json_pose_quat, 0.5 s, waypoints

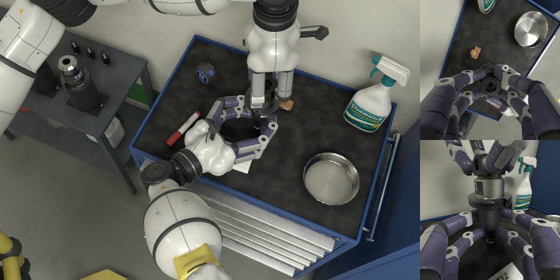R 814 320 1035, 93 34 -15, 34 -94 1, 52, tips 29 -38 234, 29 40 234, -29 31 233, -29 -29 232. L 824 323 1179, 5 -2 -100, -34 -94 0, 21, tips 31 23 232, 29 -24 232, -29 -30 233, -29 32 234. Camera 512 -135 1987, 14 41 -90, 94 -35 -1
{"right": {"position": [0.814, 0.320, 1.035], "rotation": [0.112, -0.747, -0.135, -0.641], "gripper": 0.052, "thumb": [0.029, -0.038, 0.234], "index": [0.029, 0.040, 0.234], "middle": [-0.029, 0.031, 0.233], "ring": [-0.029, -0.029, 0.232]}, "left": {"position": [0.824, 0.323, 1.179], "rotation": [0.007, 0.985, -0.170, 0.026], "gripper": 0.021, "thumb": [0.031, 0.023, 0.232], "index": [0.029, -0.024, 0.232], "middle": [-0.029, -0.030, 0.233], "ring": [-0.029, 0.032, 0.234]}}

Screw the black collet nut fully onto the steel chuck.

{"right": {"position": [0.816, 0.319, 1.035], "rotation": [0.114, -0.748, -0.132, -0.640], "gripper": 0.038, "thumb": [0.029, -0.009, 0.224], "index": [0.029, -0.003, 0.217], "middle": [-0.029, 0.002, 0.223], "ring": [-0.029, 0.001, 0.220]}, "left": {"position": [0.825, 0.324, 1.178], "rotation": [0.016, 0.813, -0.582, 0.021], "gripper": 0.006, "thumb": [0.030, 0.008, 0.226], "index": [0.029, 0.000, 0.222], "middle": [-0.029, 0.000, 0.221], "ring": [-0.029, -0.001, 0.221]}}
